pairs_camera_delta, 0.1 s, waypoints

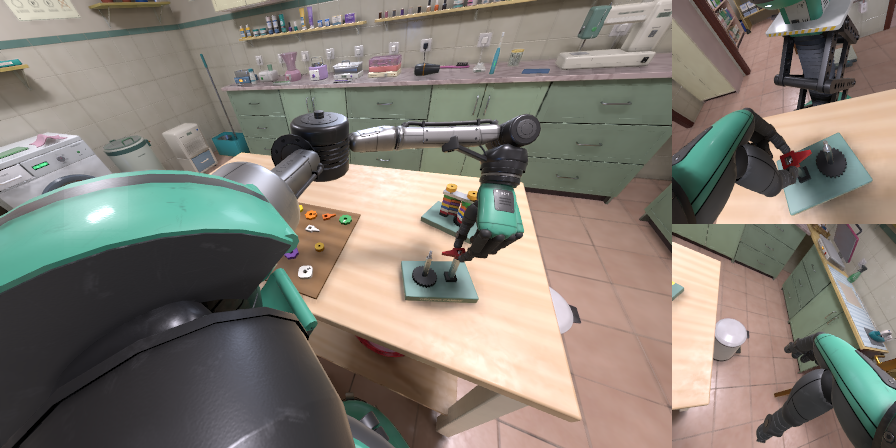R 370 58 91, 11 73 67, 82 -45 35, 96, tips 15 -12 123, 21 106 124, 4 106 125, -13 107 122, -28 104 102. L 251 53 447, -14 71 69, 10 -68 73, 9, tips 15 -29 124, 16 -62 126, 7 -44 68, -10 -41 60, -21 -40 54. Base. Head 56 38. Camera 1289, -11 -73 -67

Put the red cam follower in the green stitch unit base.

R: position x=+0 y=+0 z=+0 rotation rx=-0.1 ry=-0.1 rz=+0.0 thumb thumb_x=+0 thumb_y=+0 thumb_z=+0 | L: position x=+2 y=+10 z=+9 rotation rx=+0.0 ry=-0.4 rz=-0.5 grip=-9 thumb thumb_x=+0 thumb_y=-5 thumb_z=-1 index index_x=+0 index_y=+5 index_z=-2 middle middle_x=+0 middle_y=+0 middle_z=+0 ring ring_x=+0 ring_y=+0 ring_z=-1 little little_x=+0 little_y=+0 little_z=+0 | base forward=+0 left=+0 turn_left=+0.0 | head pan=-0.9 tilt=+0.0
